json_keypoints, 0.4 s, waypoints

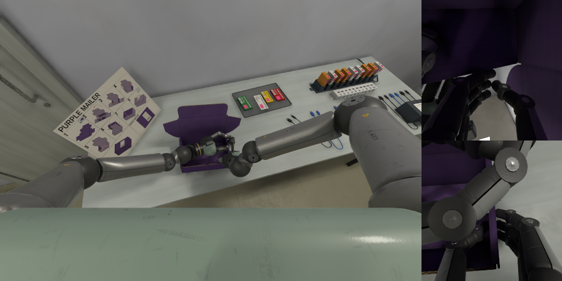R 457 -86 41, 52 8 -85, 13 -99 -1, 8, tips 0 -12 144, 23 14 146, 0 13 147, -23 13 146. L 520 -88 114, 41 -90 -15, 90 37 24, 0, tips 0 9 145, 23 -2 145, 0 -8 147, -23 -7 147. Base. Head 0 60. Camera 121 0 800, 50 0 -87, 0 -100 0
{"right": {"points": [394.6, -95.8, 142.7, 455.7, -72.5, 41.1, 459.3, -99.7, 40.7], "thumb": [0.0, -11.9, 144.0], "index": [23.0, 13.9, 146.2], "middle": [0.0, 13.3, 146.8], "ring": [-23.0, 13.1, 145.9]}, "left": {"points": [470.5, 20.1, 131.6, 529.2, -83.9, 116.1, 511.3, -91.4, 111.3], "thumb": [0.0, 8.8, 144.6], "index": [23.0, -2.3, 144.6], "middle": [0.0, -8.2, 147.0], "ring": [-23.0, -6.9, 146.7]}, "base": [0.0, 0.0, 0.000], "head": [0.000, 1.048]}

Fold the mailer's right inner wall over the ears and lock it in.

{"right": {"points": [393.9, -94.8, 141.5, 454.9, -72.0, 39.8, 458.4, -98.2, 39.5], "thumb": [0.0, -12.9, 144.0], "index": [23.0, 12.2, 145.6], "middle": [0.0, 12.1, 146.0], "ring": [-23.0, 12.2, 145.6]}, "left": {"points": [460.5, 50.1, 161.2, 519.2, -53.9, 146.1, 501.3, -61.4, 141.3], "thumb": [0.0, 6.0, 142.5], "index": [23.0, -6.0, 145.4], "middle": [0.0, -6.3, 145.6], "ring": [-23.0, -5.6, 145.4]}, "base": [-0.3, 0.6, 0.000], "head": [0.003, 1.046]}
